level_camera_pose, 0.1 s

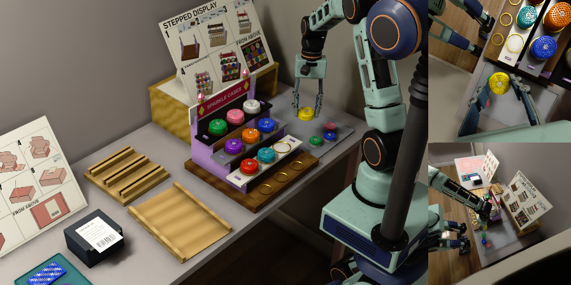R 293 1056 1555, -2 99 -17, -100 0 9, 53. Base. Camera 1206, -1 61 79, 100 1 0
R573764639498599483400500509053 B500500500

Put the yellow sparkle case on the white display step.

R574764636501599483400500494050
